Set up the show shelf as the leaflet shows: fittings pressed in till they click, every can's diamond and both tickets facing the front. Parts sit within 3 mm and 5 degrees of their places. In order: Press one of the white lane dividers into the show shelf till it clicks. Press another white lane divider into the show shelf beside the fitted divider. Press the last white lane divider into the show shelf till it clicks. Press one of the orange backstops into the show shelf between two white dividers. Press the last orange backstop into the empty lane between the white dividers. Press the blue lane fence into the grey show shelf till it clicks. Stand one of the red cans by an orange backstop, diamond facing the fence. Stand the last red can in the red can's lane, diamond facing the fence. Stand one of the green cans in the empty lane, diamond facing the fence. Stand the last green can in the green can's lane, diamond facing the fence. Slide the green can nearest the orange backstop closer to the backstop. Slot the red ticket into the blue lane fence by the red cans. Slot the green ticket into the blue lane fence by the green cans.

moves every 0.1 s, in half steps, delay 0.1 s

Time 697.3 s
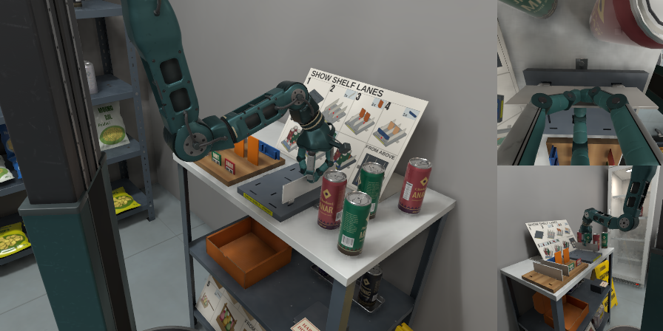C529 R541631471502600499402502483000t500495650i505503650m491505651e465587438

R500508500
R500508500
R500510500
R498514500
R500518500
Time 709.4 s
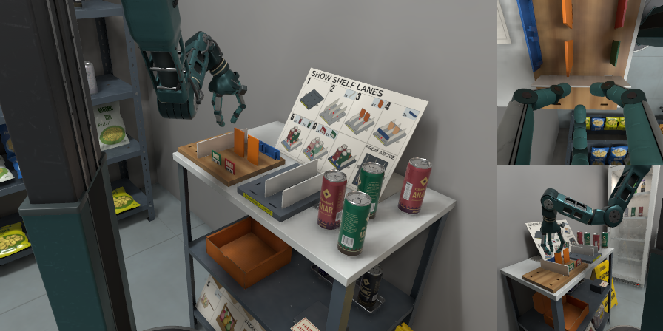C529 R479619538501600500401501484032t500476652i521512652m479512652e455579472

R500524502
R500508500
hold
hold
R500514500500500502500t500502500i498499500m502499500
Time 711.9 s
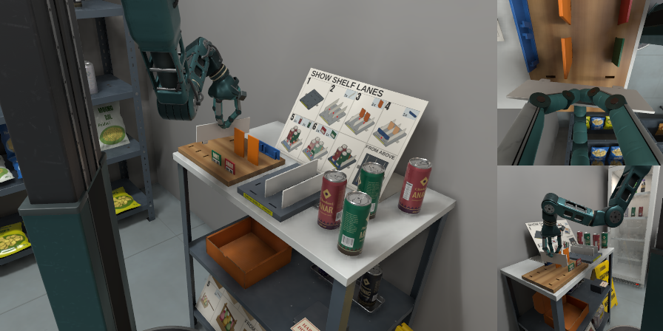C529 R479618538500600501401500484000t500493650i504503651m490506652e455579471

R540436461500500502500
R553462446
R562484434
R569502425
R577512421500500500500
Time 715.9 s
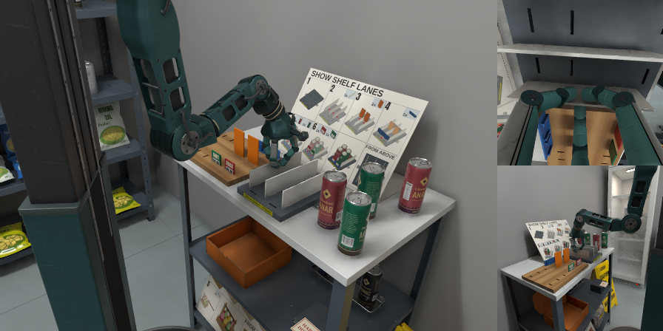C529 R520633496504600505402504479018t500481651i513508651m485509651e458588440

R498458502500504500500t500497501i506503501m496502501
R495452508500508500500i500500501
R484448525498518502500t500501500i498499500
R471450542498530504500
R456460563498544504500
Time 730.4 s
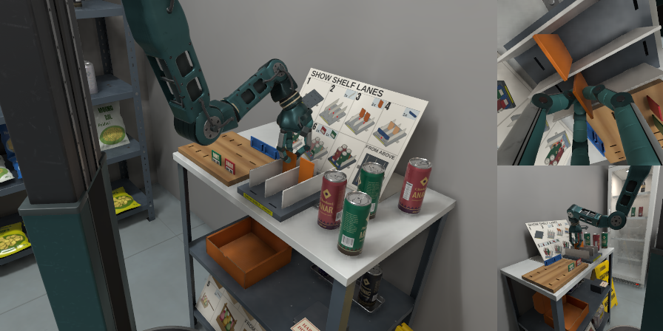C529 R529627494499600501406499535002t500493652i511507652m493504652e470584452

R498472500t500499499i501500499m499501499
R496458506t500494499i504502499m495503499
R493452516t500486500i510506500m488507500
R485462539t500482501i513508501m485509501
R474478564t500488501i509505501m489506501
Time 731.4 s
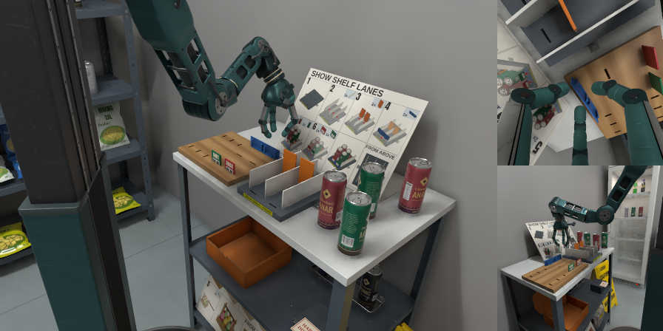C529 R519619519499600500406499535037t500473652i524514653m477513652e472577469

R469538574500500498500
R481538547
R491534523
R496520506
hold
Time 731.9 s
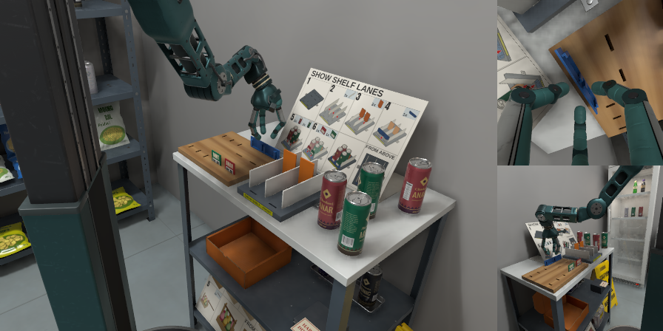C529 R512629537500600499407501536037t500473652i524514653m477513652e471569482

hold
hold
R500512500
R500524500
R500526500500502502500
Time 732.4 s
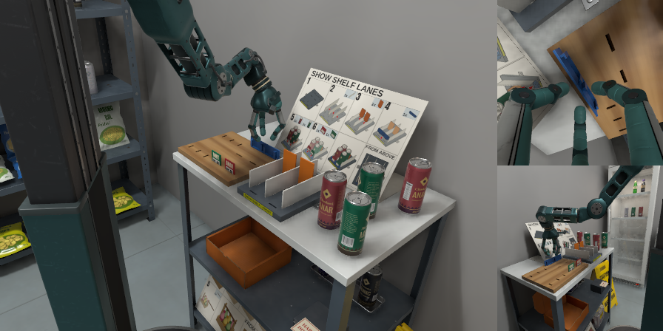C529 R512631537500600500407500535037t500473652i524514653m477513652e471569482

R500524500
R500524500
R500522498
R500512500
hold
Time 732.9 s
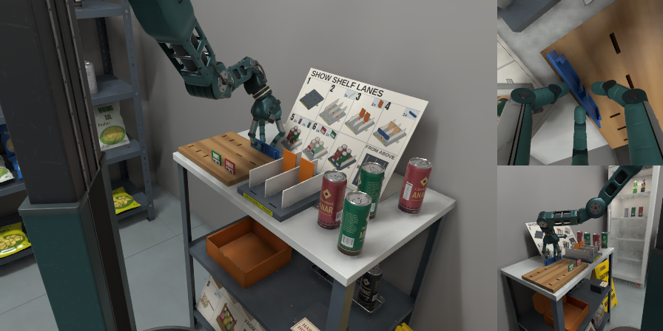C529 R512637536499600500407500536037t500473652i524514653m477513652e471569483

R500500500
hold
Rt500503500i492495499m503498500
Ri481489493
Ri479488489
Ri479488488
Rt500501501i481489486
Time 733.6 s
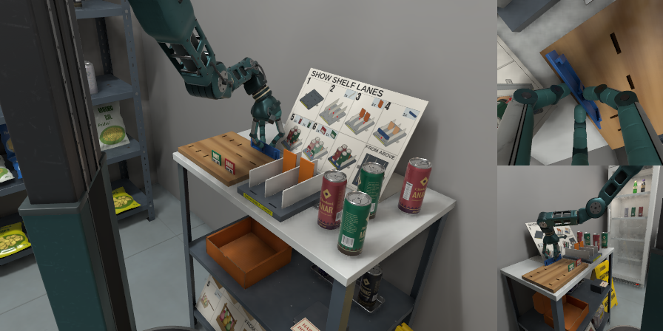C529 R512637537499600500407500536022t500476652i509505648m479512652e472569483

Ri480489484
Rt500503500i481489483
Rt500504499m503498499
Rm504498499
Rt500505498m505497499
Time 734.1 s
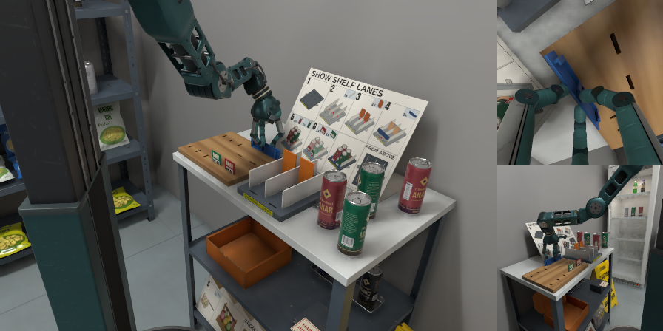C529 R512637536499600500407500536022t500476653i507504647m479512653e471569483

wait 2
R500486500
R500472500
R497460490
R494452472
R488450445
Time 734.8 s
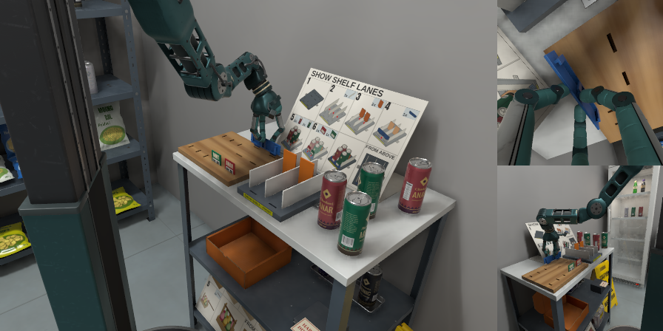C529 R512632536499600500407500536021t500476653i507504647m479512653e471570481

R481456419500502500500
R477464401
R477470393
R479472391
R483472389
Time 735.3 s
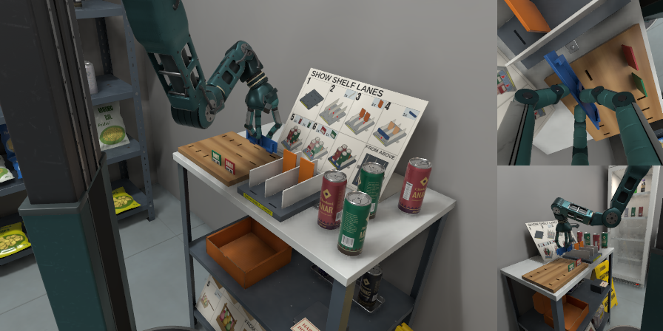C529 R507620514500600501407499537021t500476653i507504647m479512653e465582462

R491474388
R495474388500500500500
R501474392
R505476397
R508486415
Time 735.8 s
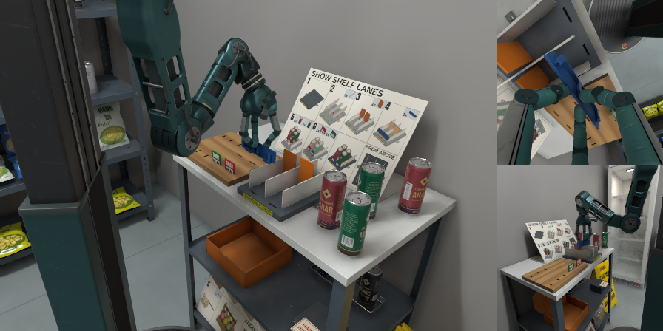C529 R504613484500600502407499537021t500476653i507504647m479512653e457588441

R510502435
R509530453
R508554469498498498500
R505572482
R501580490
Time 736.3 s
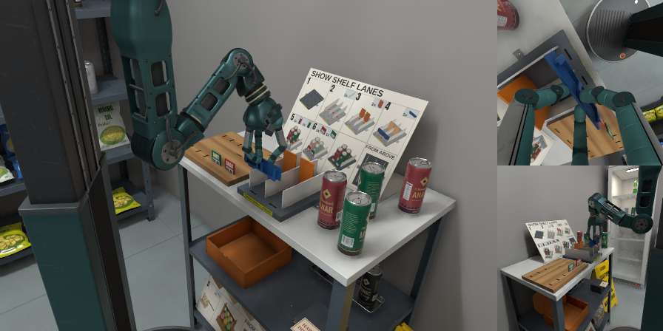C529 R506617467500600501407499536021t500476653i507504647m479512653e450589430

R500566494
R500546498
R500522500
R500506502
hold
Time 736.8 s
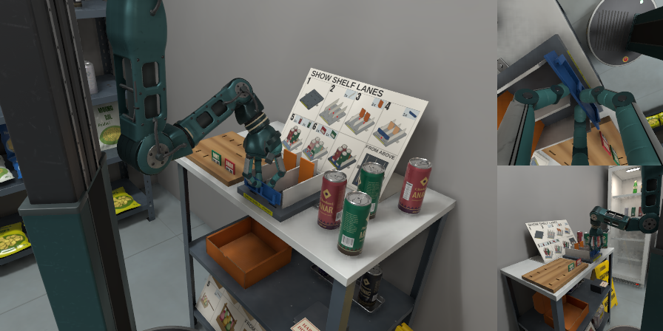C529 R506632465500600500407500536021t500476653i507504647m479512653e445588425

hold
R504502502504500498500
R506504504508500495500
R504506502506500496500
R502506500
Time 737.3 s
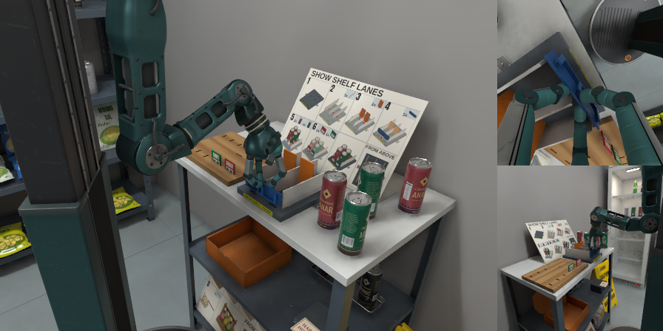C529 R507633466501600502407500536021t500476653i507504647m479512653e444588424

R500506500
R500506500
R500506500
R500508498
R500514498
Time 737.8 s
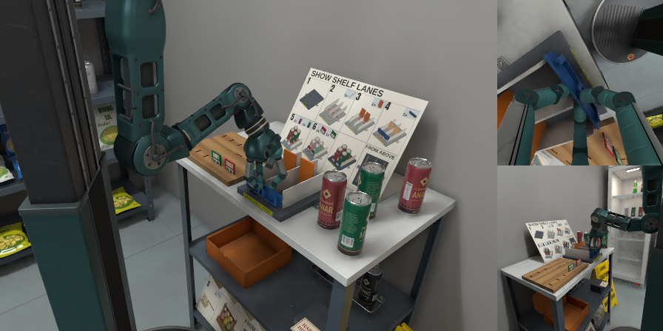C529 R508634466503600504407501536021t500476653i507504647m479512653e444588424

R500522500
R500530500
R500534500t500501500m501500500
R502530500m501500499
hold
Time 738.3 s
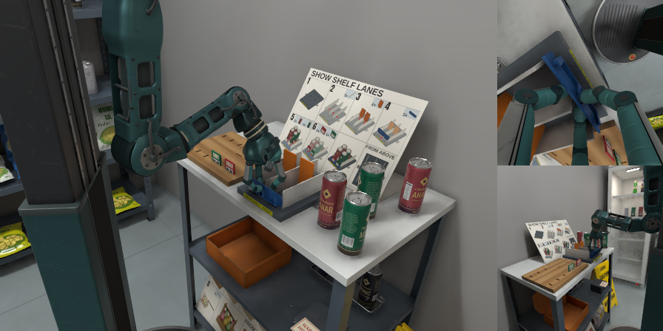C529 R507636466504600505407502536021t500476652i508505645m479512653e443588424

Rm502499499
R498524498t500502500m503498500
R498522498t500503500m504498500
R500508498
R500494498
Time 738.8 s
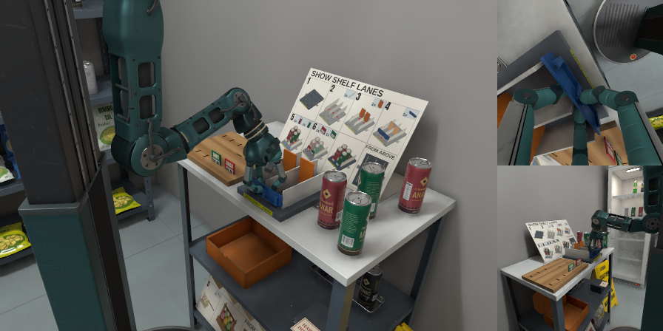C529 R508637466504600505407502536022t500476653i508504644m479512652e443588423

R500486498
R500482500
R498484498
R498488500
R500494500
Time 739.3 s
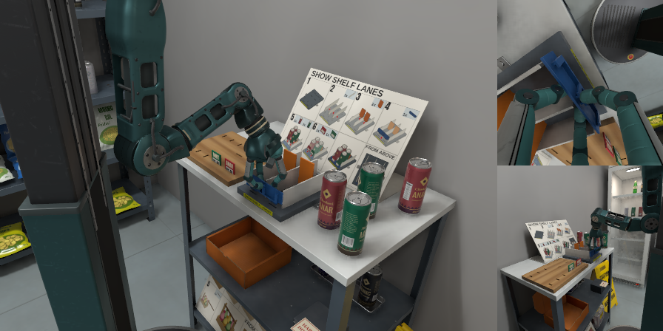C529 R508634466503600504407501536022t500475653i508504645m479512653e444588424

hold
hold
R500500500
R498500500
R496508498504500496500
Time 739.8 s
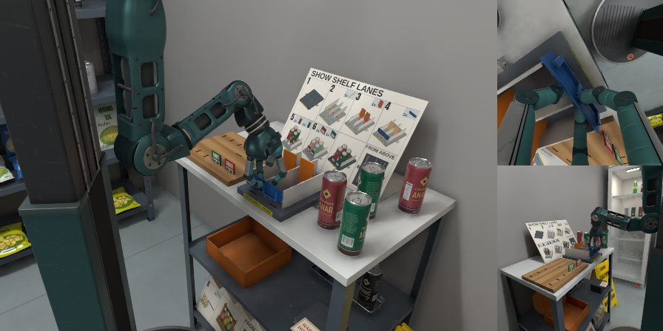C529 R508633466503600504407501536022t500475653i508504645m479512653e444588424

R494516496506500494500
R494514496504498496500
hold
R500504502
R500506502
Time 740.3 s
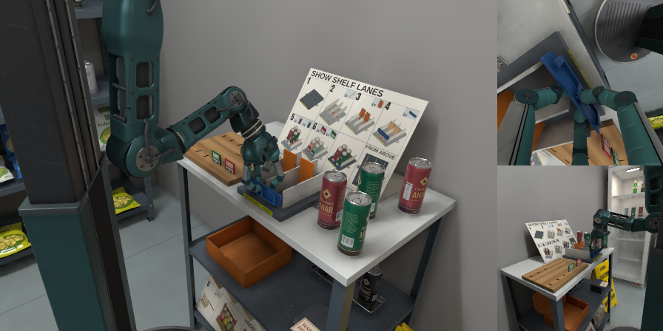C529 R506635465506600507407503536022t500475653i508504645m479512653e441588421

R500508500
R500510500
R500514500
R500522500
R500530500
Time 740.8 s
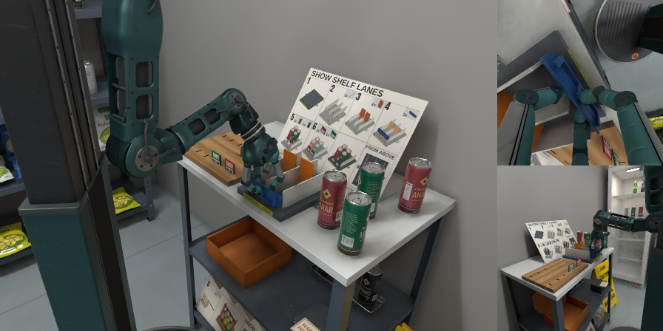C529 R506636466506600507407503535022t500475653i508504645m479512653e441588421

R500536500
R500532500
hold
hold
hold
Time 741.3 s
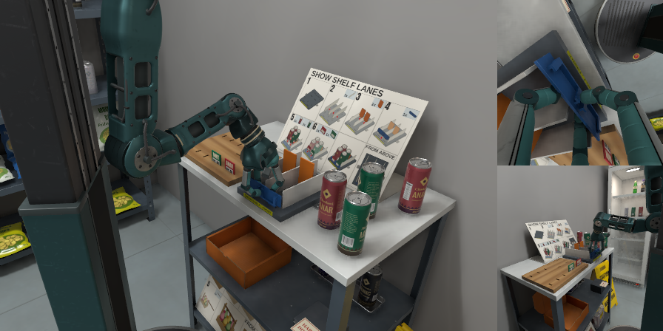C529 R507639466507600507407504535023t500475653i508504644m478513653e441588421

R500522500
R500526500
R500526500
R500526500
hold
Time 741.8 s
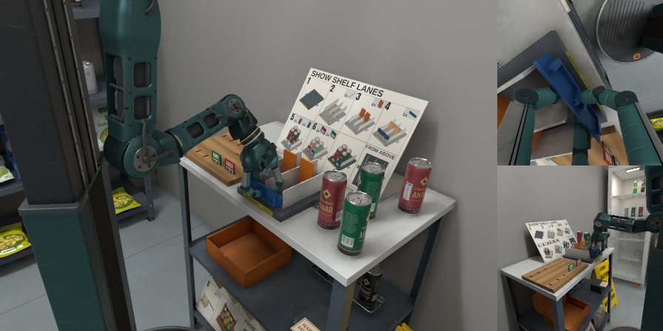C529 R506640466507599507407504535023t500475653i507504644m478513653e441588421

hold
R500528500
R500532500
hold
Rt500502499m502499500
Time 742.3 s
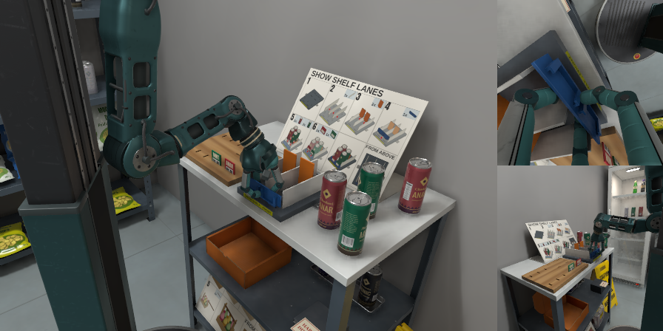C529 R506641466507599508407504535023t500475653i507504643m478513653e441588420

Rt500504498m504498499
Rt500505497m506497499
R502528500t500507497m507496499
Rt500509497m509495499
R502530500498502502500t500510497m510494498
hold
R500530500
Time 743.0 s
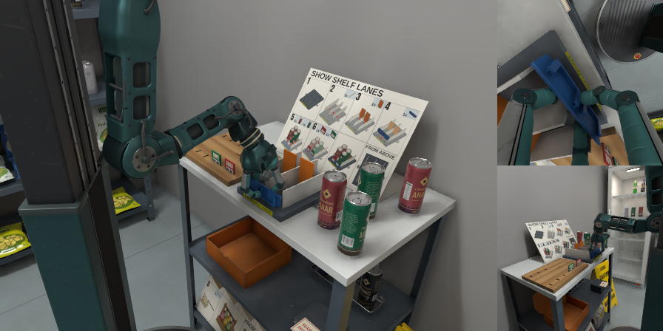C529 R506641466508599508407504535023t500475652i508504642m478513653e441588420

R502532500
hold
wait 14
R500532500
hold
hold
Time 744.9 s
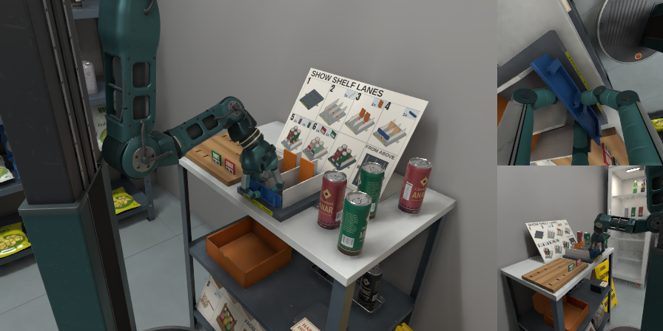C529 R506641466508599508407505535022t500475652i508504642m478513653e440587420

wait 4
R502534500
hold
R500532500
hold
hold
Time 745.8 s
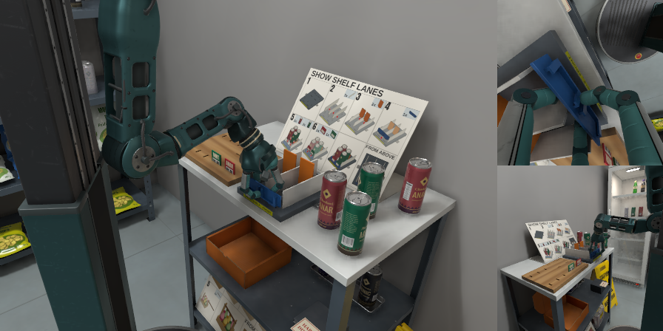C529 R506641466508599508407505535022t500475652i508504641m478513653e440587420

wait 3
R502528500
R502518500
R502514500
R502510500
hold
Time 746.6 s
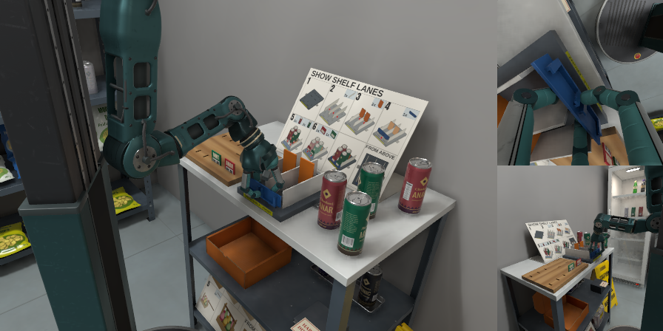C529 R506641466507599508407504536022t500475652i508504642m478512654e441588420

R500508500
hold
R502508500
R504508500
R504508502
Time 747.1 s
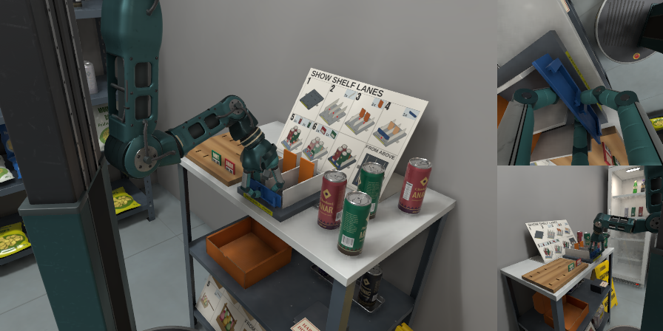C529 R506640466507600507407504536022t500475653i508504643m478513654e441588420

hold
R504506502
R504506500
R504506500
R502502500
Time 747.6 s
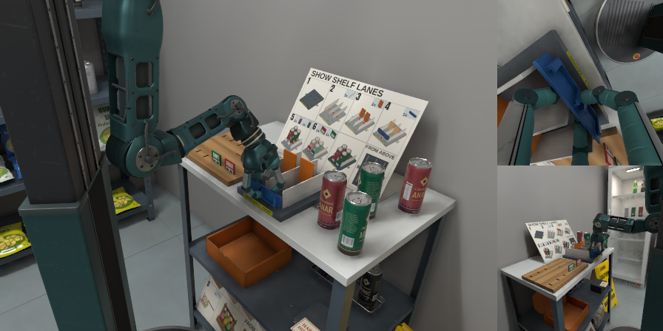C529 R507641466506600507407503536022t500475653i507504644m478513654e441588421

R500502500
hold
hold
Rt500501500i490494494m501500499
Rt500499500i499500500m501500500
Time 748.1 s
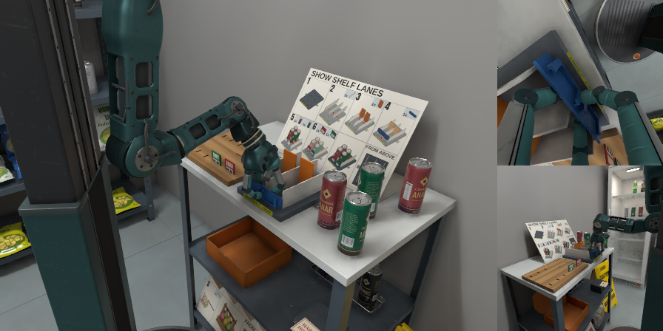C529 R507642466506600507407503536022t500475653i508504644m478513654e441588421

R502500502i501500500m499500500
R502498502t500499499i501501500m499501500
R502492502496500504500t500498500i502501500m498501500
R502486502492500507500t500498500m498501500
R504484502492500507500t500498500i501501500m498501500
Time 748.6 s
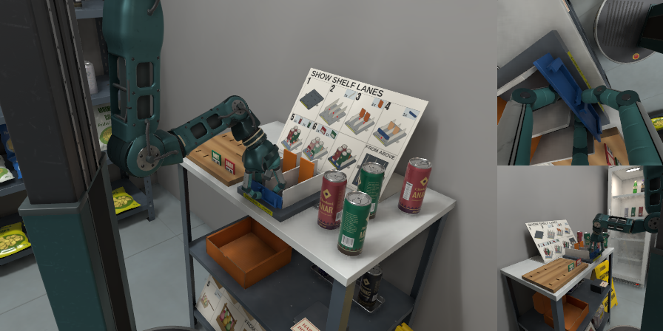C529 R507641466505600506407503536027t500473653i510505645m477514655e442588422

R504484504492500507500
R502486502494500504500t500501500
R500492502496500504500
R500496500
Ri501500501m500500499
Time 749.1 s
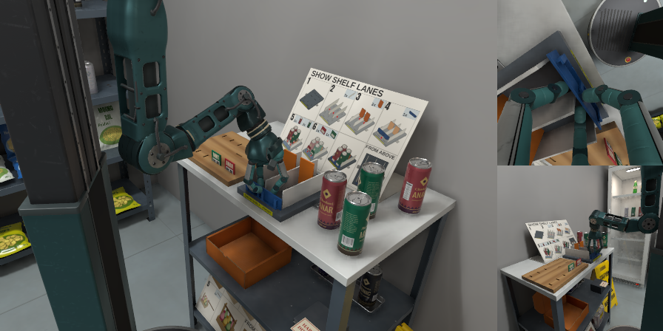C529 R508637467500600500407500536030t500472653i511506645m475515655e446589426

Ri504502503m499500499
Ri508504506m500500499
Rt500504500i492495501m505497499
Ri483490493m505497499
Ri481489490
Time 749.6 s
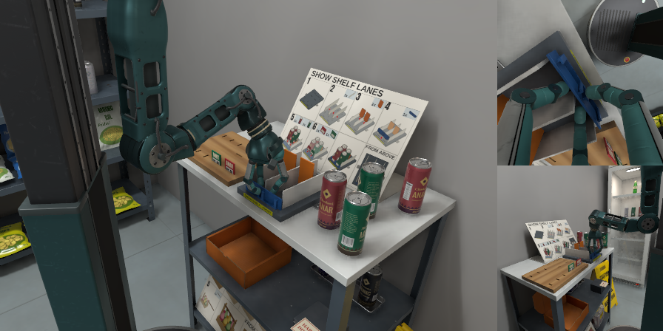C529 R508637466500600500407500536031t500474653i515508649m476514654e446589426

Ri480489485
Rt500502499i480488483m502499499
Rt500503498m504498498
Rt500504497m505497497
Rt500505497m506496497
Rt500506498m507496497
Rt500507498m508495497
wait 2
R504504504
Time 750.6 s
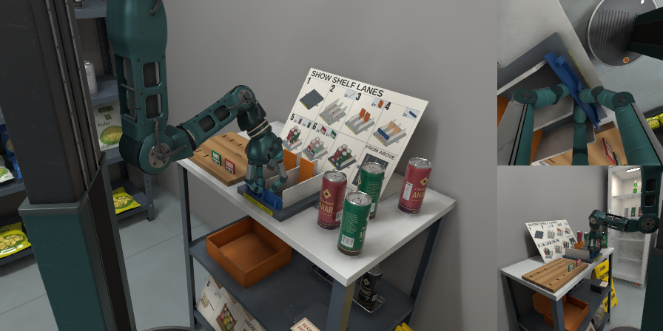C529 R507637466499600500407499536021t500476652i507504647m479512652e446589426

R504510504
R504514504
R504518504
R504520504t500501500m501499500
R504524504500500500500t500501501
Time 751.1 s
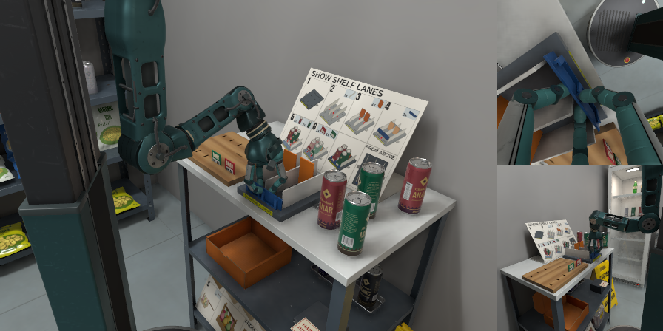C529 R507637466500600500407500536021t500476652i507504646m479512652e446588426

Rm502499501
Rt500503501m503498501
Rt500504500m505497500
Rt500506499m506497499
R504520504
R502522502
R502524502
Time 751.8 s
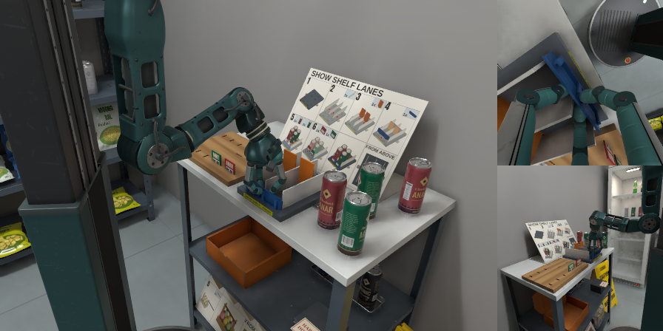C529 R507638466501600500407501536022t500476654i508504645m479512654e446589426

R500526500
R500528500
R502528502
hold
hold
R502514502500500500500t500501499i484491490m501500499
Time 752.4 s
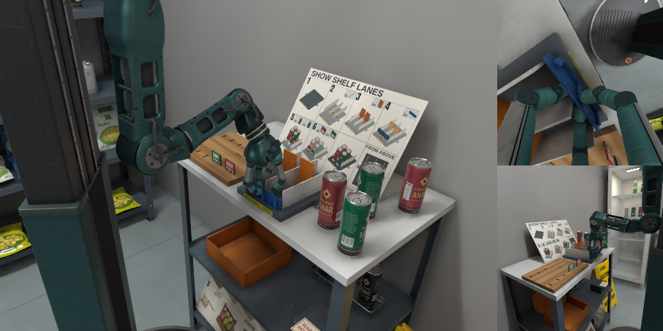C529 R507639466501600500407501536022t500476654i508504645m479512653e445588425

R502502504t500500499i494497497m501500500
R504500504500500500500t500499500i501500500m499500500
R504496504
R502486502t500498500i501500500m498501500
R502472500t500497500i501501500m497502500
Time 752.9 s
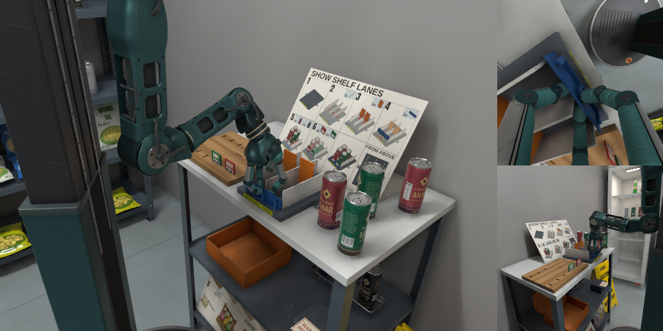C529 R508638466502600500407501536024t500475654i509505646m478513654e445589425

R506454500500498500500t500494500i506504502m495503500
R516442501500496498500t500491499i515509504m492505499
R540434499500494498500t500488499i521512505m489506499
R564430496500494498500t500486499i522513504m488507499
R588438494500492498500i516509503
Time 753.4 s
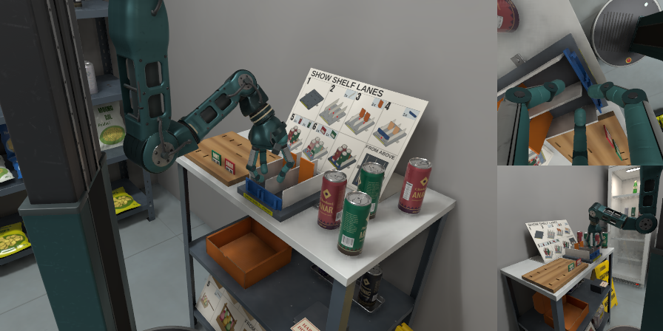C529 R512625466503600501406503534047t500464653i522513649m470517653e449589429

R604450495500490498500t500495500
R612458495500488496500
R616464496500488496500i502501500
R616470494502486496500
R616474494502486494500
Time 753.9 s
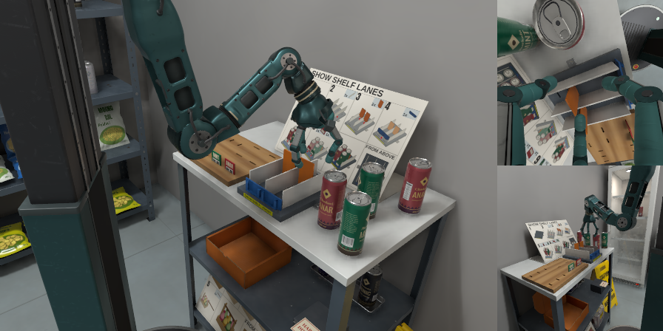C529 R540611465504600501403504524072t500455653i538522652m461522652e470586441

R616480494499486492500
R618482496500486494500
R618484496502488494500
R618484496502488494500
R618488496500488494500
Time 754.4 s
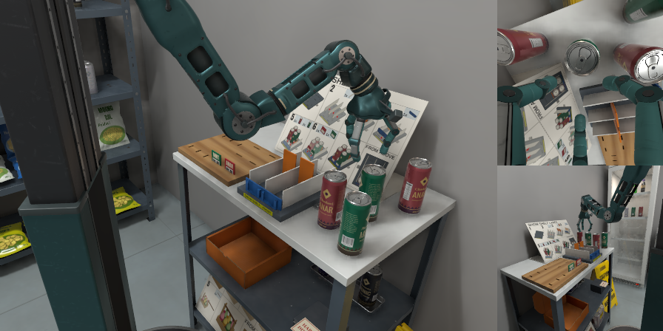C529 R570605464508600502401508512073t500455653i538522652m461522652e494576445

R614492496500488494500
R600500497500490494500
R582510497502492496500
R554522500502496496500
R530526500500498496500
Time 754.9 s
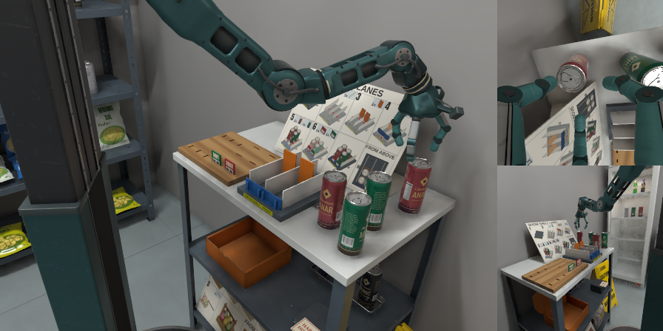C529 R602603462511599503401511501073t500455653i538522652m461522652e515559446

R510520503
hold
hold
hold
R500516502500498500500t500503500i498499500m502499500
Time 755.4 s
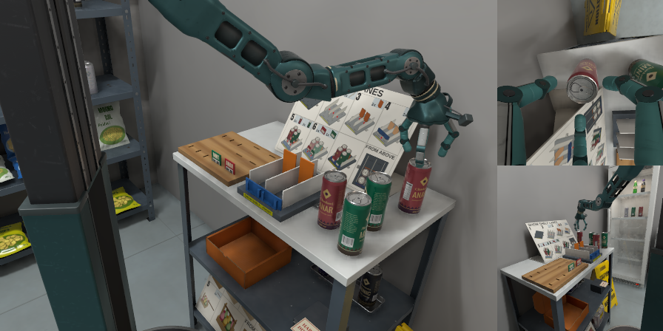C529 R606607462512599503401512500073t500455653i538522652m461522652e517556446

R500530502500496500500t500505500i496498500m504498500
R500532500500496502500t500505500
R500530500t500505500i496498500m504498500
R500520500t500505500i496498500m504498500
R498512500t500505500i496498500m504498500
